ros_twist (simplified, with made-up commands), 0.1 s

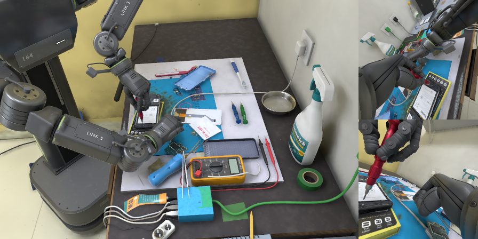R 553 128 39, -26 67 -69, 19 74 65, 0, tips 18 37 67, 15 38 104, 5 37 62, -8 33 56, -19 32 50. L 472 70 102, 3 -3 -100, -99 -14 -2, 3, tips 13 -32 104, 20 -45 105, 5 -50 105, -9 -36 47, -18 -35 43. Camera 1048 -332 707, -51 51 -69, 73 68 -5

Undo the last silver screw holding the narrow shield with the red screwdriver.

right_twist: {linear: {x: 0.000, y: 0.000, z: 0.000}, angular: {x: 0.00, y: 0.00, z: 0.00}}
right_gripper: {position: 0.000}
right_thumb: {thumb_x: 0.000, thumb_y: 0.000, thumb_z: 0.000}
right_index: {index_x: 0.000, index_y: 0.000, index_z: 0.000}
right_middle: {middle_x: 0.000, middle_y: 0.000, middle_z: 0.000}
right_ring: {ring_x: 0.000, ring_y: 0.000, ring_z: 0.000}
right_little: {little_x: 0.000, little_y: 0.000, little_z: 0.000}
left_twist: {linear: {x: -0.009, y: 0.006, z: 0.009}, angular: {x: 0.01, y: 0.01, z: -1.82}}
left_gripper: {position: 0.000}
left_thumb: {thumb_x: 0.000, thumb_y: 0.000, thumb_z: 0.000}
left_index: {index_x: 0.000, index_y: 0.000, index_z: 0.000}
left_middle: {middle_x: 0.000, middle_y: 0.000, middle_z: 0.000}
left_ring: {ring_x: 0.000, ring_y: 0.000, ring_z: 0.000}
left_little: {little_x: 0.000, little_y: 0.000, little_z: 0.000}
